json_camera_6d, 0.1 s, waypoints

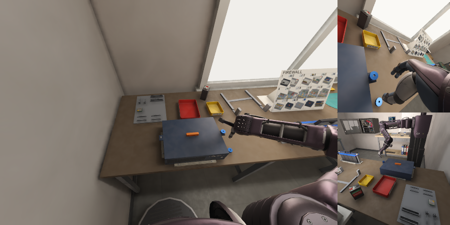R 334 105 604, 0 67 74, 69 -53 48, 48, tips 13 9 104, 20 69 105, 5 70 105, -8 34 55, -18 33 50. Base. Head -12 48. Camera 663, 0 -67 -74
{"arm": {"position": [0.334, 0.105, 0.604], "rotation": [-0.720, -0.514, 0.466, 0.694, -0.535, 0.481], "gripper": 0.048, "thumb": [0.013, 0.009, 0.104], "index": [0.020, 0.069, 0.105], "middle": [0.005, 0.070, 0.105], "ring": [-0.008, 0.034, 0.055], "little": [-0.018, 0.033, 0.050]}, "base": [0.000, 0.000, 0.000], "head": [-0.211, 0.837]}

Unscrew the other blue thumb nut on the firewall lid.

{"arm": {"position": [0.328, 0.101, 0.609], "rotation": [-0.603, -0.591, 0.535, 0.798, -0.448, 0.404], "gripper": 0.048, "thumb": [0.013, 0.009, 0.104], "index": [0.020, 0.070, 0.105], "middle": [0.005, 0.070, 0.105], "ring": [-0.009, 0.034, 0.055], "little": [-0.018, 0.033, 0.050]}, "base": [0.000, -0.001, 0.000], "head": [-0.208, 0.847]}
